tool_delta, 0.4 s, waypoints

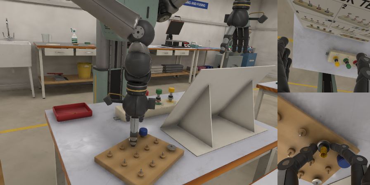R 7 319 539, 1 100 0, 0 0 100, 23, tips 0 -21 146, 23 104 128, 0 20 146, -23 104 128. L 379 45 798, 0 100 0, -76 0 -65, 126, tips 0 76 145, 23 -74 147, 0 -74 147, -23 -74 147. Base. Camera 357, 2 30 95, 100 -7 0

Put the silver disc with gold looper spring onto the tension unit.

R500501484500500500485t500503500i500500500m500494498r500500500 L500500500500500500500 B500500500
